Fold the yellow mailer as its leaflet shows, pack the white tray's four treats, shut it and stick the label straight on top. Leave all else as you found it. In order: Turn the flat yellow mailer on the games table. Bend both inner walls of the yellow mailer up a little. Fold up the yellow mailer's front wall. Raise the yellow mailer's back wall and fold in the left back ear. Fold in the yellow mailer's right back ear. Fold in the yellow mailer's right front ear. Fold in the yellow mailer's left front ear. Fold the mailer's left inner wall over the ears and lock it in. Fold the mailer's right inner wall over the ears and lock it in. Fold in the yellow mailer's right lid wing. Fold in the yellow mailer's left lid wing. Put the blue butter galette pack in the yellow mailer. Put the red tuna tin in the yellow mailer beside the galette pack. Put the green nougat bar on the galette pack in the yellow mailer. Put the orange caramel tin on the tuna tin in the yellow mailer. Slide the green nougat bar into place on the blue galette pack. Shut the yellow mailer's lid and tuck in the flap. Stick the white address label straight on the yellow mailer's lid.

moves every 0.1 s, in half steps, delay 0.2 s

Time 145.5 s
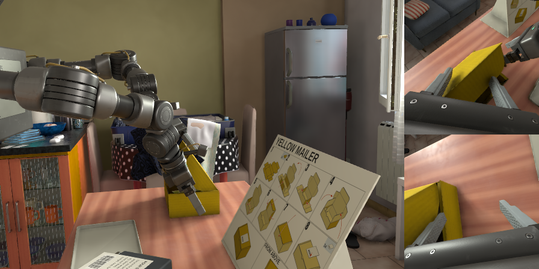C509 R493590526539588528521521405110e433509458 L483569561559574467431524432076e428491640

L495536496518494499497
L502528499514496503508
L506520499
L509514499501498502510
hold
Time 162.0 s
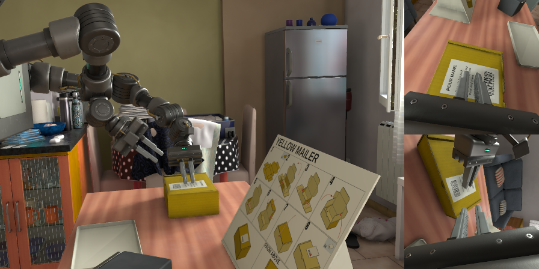C509 R466563551575565512565424510016e436472507 L485583561513564424401502485012e426510647

L476514498
L492526498
L501526497
L501516497
hold
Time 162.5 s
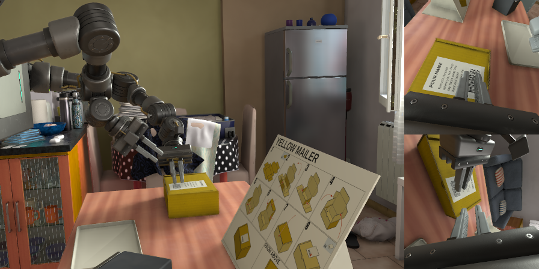C509 R465562551575565512565424510016e436472507 L478586560513564424401502485012e424512650

hold
hold
hold
hold
hold
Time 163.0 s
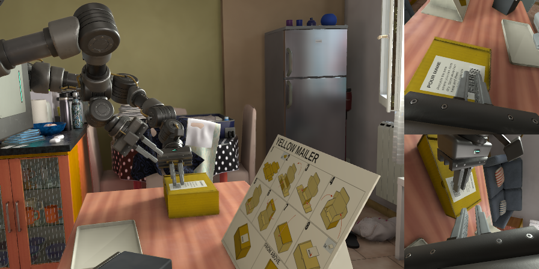C509 R465562551575565512565424510016e436472507 L478586560513563424401503485012e424513650

hold
R493484488 L501494502
R483464473500500500540e485452495 L498478504
R470440455500500500540e468414498 L490462511
R460426445500500500540e458396493 L477452523502500499540
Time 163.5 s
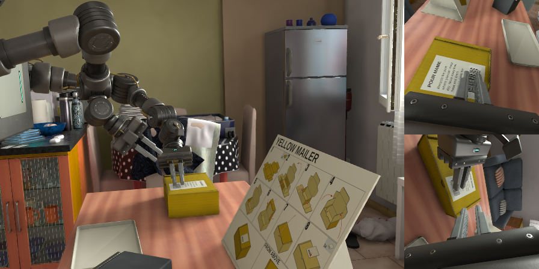C509 R464559549575565512565424510016e434468507 L478584560513564424401502485012e424511651

R461432451500500500540e462414483 L461438540500500500540
R473450463500500500540e473444479 L455426549500500500540
R488474479500500500540e486472485 L461434547500502500540
R498490492498500501540e494490494 L470450535500502500540
R502500499498502501531 L483474518498502501540
